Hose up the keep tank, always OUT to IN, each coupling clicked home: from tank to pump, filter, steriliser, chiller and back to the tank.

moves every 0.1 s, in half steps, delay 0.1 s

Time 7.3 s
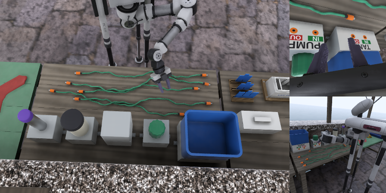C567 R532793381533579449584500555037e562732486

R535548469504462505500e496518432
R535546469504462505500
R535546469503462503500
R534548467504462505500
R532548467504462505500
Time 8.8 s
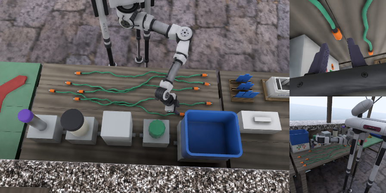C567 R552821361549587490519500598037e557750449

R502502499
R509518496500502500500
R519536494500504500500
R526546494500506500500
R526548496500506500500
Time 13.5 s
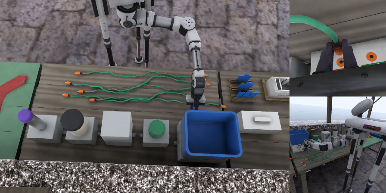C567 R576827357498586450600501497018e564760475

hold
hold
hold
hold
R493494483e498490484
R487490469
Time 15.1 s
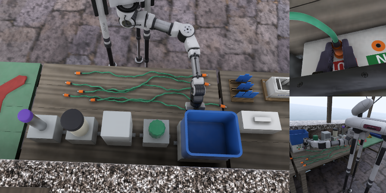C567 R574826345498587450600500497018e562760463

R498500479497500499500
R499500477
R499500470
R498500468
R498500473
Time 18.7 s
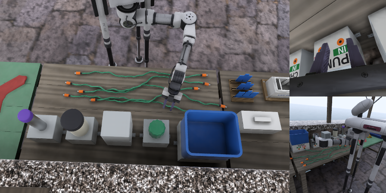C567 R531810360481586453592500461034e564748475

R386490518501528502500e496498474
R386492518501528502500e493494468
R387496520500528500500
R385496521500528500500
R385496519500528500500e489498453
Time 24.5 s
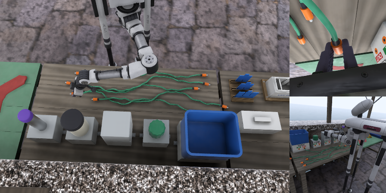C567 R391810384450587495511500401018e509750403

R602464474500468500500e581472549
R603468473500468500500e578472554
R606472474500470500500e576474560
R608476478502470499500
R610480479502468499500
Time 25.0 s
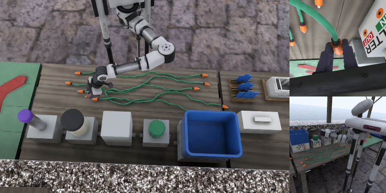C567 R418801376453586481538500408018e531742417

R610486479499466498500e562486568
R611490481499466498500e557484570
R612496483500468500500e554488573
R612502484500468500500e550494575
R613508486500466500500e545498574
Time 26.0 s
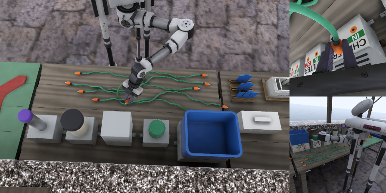C567 R477801367473586458584500446018e558740454

R608538495500468500500e517514553
R608540495499468498500e516518550
R606542496499470498500e514522544
R604546496500470500500e508522536
R600554496500470500500e508528531
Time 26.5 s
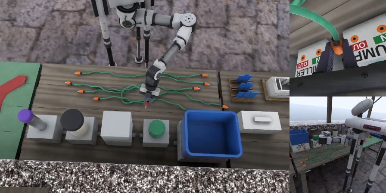C567 R505810365486586452596500472018e563744468

R595556496502472499500e505530524
R580552489501476497500e504528509
R560548482499482498500e501530497
R532534472e499520481
R511526469500496500500
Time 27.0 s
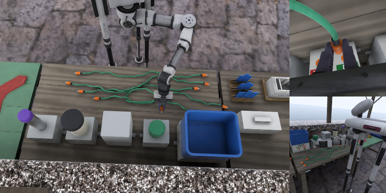C567 R528824362497587450600500495018e564752473

R501510476
hold
hold
hold
hold
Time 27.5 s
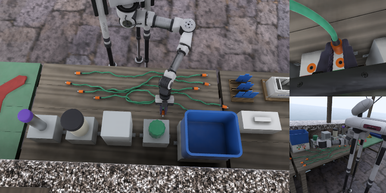C567 R529828358498587450600500497018e563754469

R497498488
R493494477
R490492470
R489494468
R492496471
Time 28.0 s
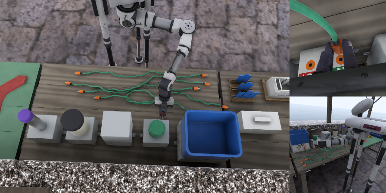C567 R528827354498587450600500497018e562755465

R496498476
R499500481
R500500485
R500500489e498494490
R501500491
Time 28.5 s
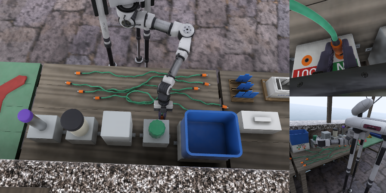C567 R527826348498587450600500497018e561755459

R501500491
R501498491
R500500489
R500500483497500499500
R500500478
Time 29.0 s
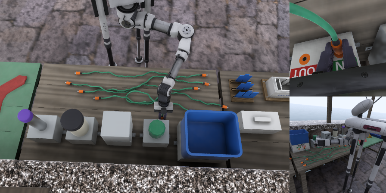C567 R527826346498587451600500497018e560755457

R500500474
R499500470
R500500468
R500502468
hold
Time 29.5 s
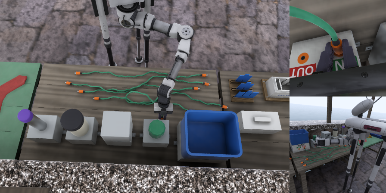C567 R527826344499588452600500497018e559755455

hold
hold
R500500474
hold
R499500477
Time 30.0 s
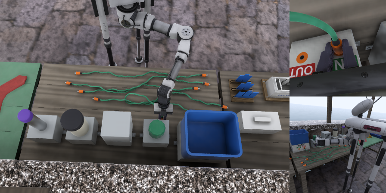C567 R527826344499588452600500497018e559755454

R500500485
R501500491
R499500498
R499500503
R499500503
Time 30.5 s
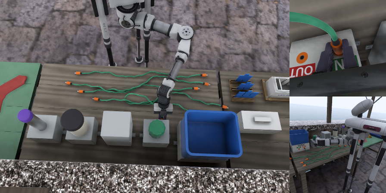C567 R527826343499587451600500497018e559756455

hold
hold
R500500500500500500500
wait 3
R501500502500500500516
hold
hold
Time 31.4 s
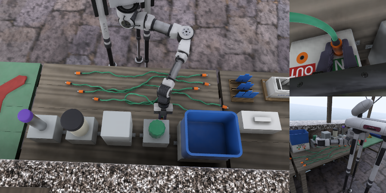C567 R527826343499586450600500497018e560756456

hold
hold
hold
R500496504
R500480517
R505462533
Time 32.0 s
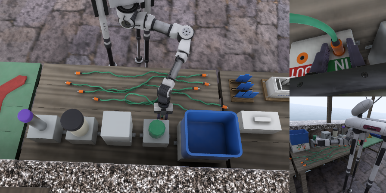C567 R527826344499586450600500497034e560756457

R518450540500494500500
R538450541500486500500e512464551
R568454539501476502500e511464554
R591460538501466502500e509470555
R602466534500462500500e507480543
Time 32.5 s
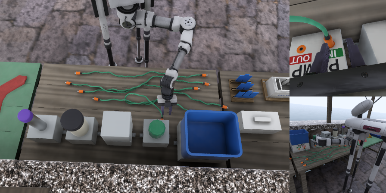C567 R535814354504586450600500507034e563748468

R605476529500460500500e504484537
R607480523500460500500e502484525
R608486525500460500500e501488523
R605492524500462500500e501494513
R606498526500462500500e501500508
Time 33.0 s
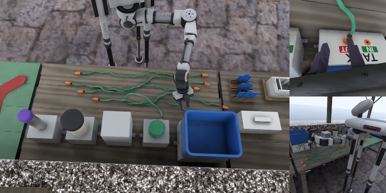C567 R563808361520586454591501541034e564744477

R605504524500460500500e501502502
R605510524499460498500e500504496
R603514525501460497500e500506494
R604520527502462499500e500514489
R604526527500462500500e500520485
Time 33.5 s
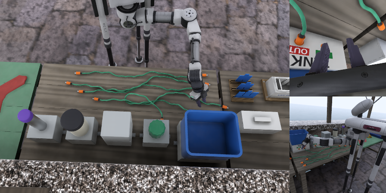C567 R591809367536587465570500571034e564744478

R604534527500460500500e499524477
R601540526500460500500e497528471
R594542524499464498500e498530462
R576536521499470498500
R553526513499480498500
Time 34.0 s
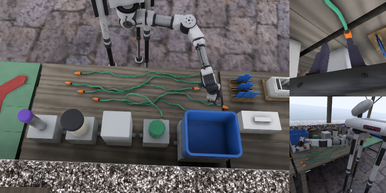C567 R618819374545587479542500591034e564751471

R526514507500490500500
hold
hold
hold
hold
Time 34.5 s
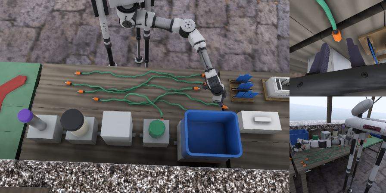C567 R625822376547587484533500595034e563754468

hold
R498500496
hold
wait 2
R511516495
R520534492
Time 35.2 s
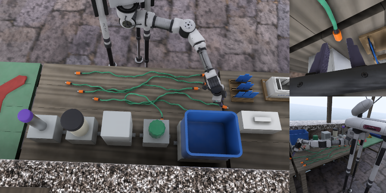C567 R625822375547587484533500595034e563754467

R524544490
R524544490
R522538491
R519532492
R515526494
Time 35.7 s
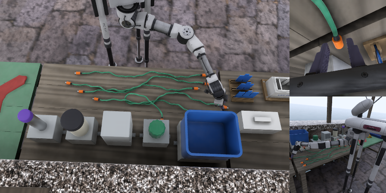C567 R631832373547587484533500595034e561762460

R514522497
R507514497
hold
hold
R500502500500500500466
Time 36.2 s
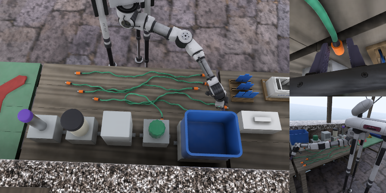C567 R633836372547587484533500595034e559766457

hold
hold
hold
hold
hold
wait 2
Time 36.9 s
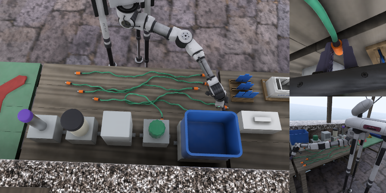C567 R633836372547587484532500595018e559766457

R499480498e503484503
R497458499e507468506
R494440500500502500500
R484434498500504500500
R462432492500512500500
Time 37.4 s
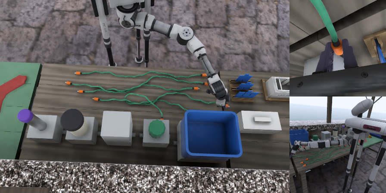C567 R632827372547587483534500594018e560760458

R440430486500518500500
R423432486500522500500e511452543
R413438483501526502500e507452538
R407446484501528502500e504458537
R403450484500530500500e503462533
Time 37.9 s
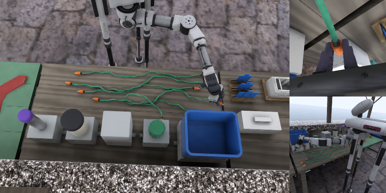C567 R614810368543586475551500586018e563749469

R397458486500530500500e501468530
R395462487501532502500e501476528
R394470489501532502500e500480522
R391476488501532502500e499480518
R390486491501532502500e499486513
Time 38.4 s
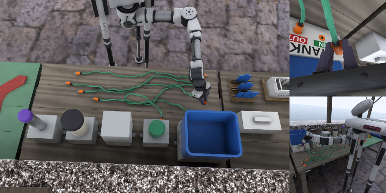C567 R586800365535586463573500569018e563741477

R389494491501534502500e499492509
R387504494500534500500e500498506
R387512494500534500500e501502502
R390520495500532500500e501506497
R393528496501532502500e501514487
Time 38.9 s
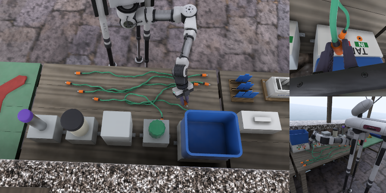C567 R557800364522586455590500543018e563739479

R393536498501532502500e501520482
R396540499500532500500e501520480
R399548500500530500500e499522477
R401554501501528502500e499528470
R405560500501528502500e500536468
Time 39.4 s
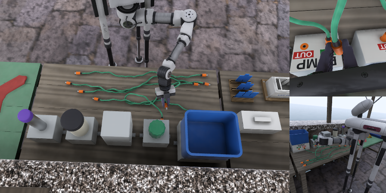C567 R529810364508587451599500516018e563743474

R411562499500526500500e496538463
R428560493500520500500e495538461
R446552483500516500500e492534460
R470534473
R488528470500504500500
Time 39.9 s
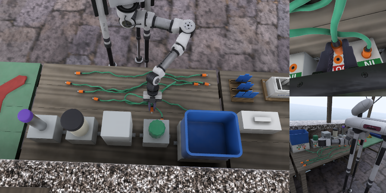C567 R510825362499587450600500497018e562752464

R499510477
hold
hold
R501500502
hold
